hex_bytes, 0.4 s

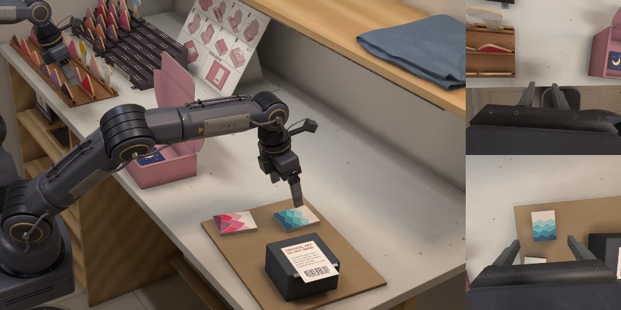R 142 934 1394, 23 97 11, 43 0 -90, 98. L -446 912 1907, 33 94 5, 47 -12 -87, 34. Base. Camera 1043, 1 52 86, 100 -2 0

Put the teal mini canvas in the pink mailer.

81E82580E8008008001B17FC7FF7FD800800800B0B800800800
